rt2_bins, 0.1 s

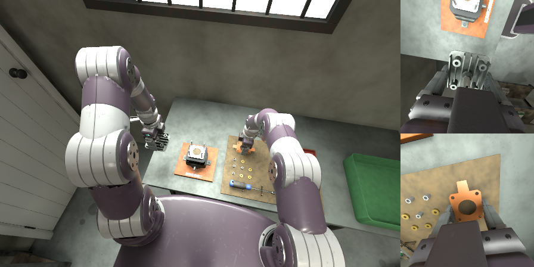R 547 -117 828, 0 0 -100, 100 0 0, 65. L 391 288 1024, -1 0 -100, -100 0 1, 80. Base. Camera 13 16 1721, 54 11 -84, 21 -98 0

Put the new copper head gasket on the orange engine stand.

0 128 128 135 128 128 128 105 128 128 128 128 128 128 65 128 128 128
